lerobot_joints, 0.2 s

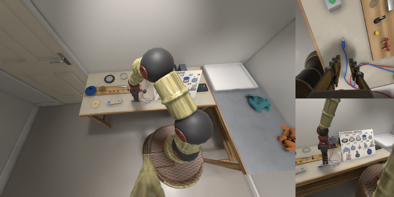R joints -29 18 39 95 0 28 -47, 482 252 67, 1 0 -100, 97 -23 1, 26. Torso joints 257. Base. Camera 40 190 928, 45 -4 -89, -8 -100 0
{"j1.pos": -29.1, "j2.pos": 17.7, "j3.pos": 38.6, "j4.pos": 95.2, "j5.pos": -0.3, "j6.pos": 27.9, "j7.pos": -47.3, "grip.pos": 20, "t1.pos": 256.6, "forward.pos": 0.0, "left.pos": 0.0, "turn_left.pos": 0.0}

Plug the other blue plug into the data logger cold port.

{"j1.pos": -31.9, "j2.pos": 20.6, "j3.pos": 38.4, "j4.pos": 92.5, "j5.pos": 0.4, "j6.pos": 27.7, "j7.pos": -43.7, "grip.pos": 20, "t1.pos": 256.6, "forward.pos": 0.0, "left.pos": 0.0, "turn_left.pos": 0.0}
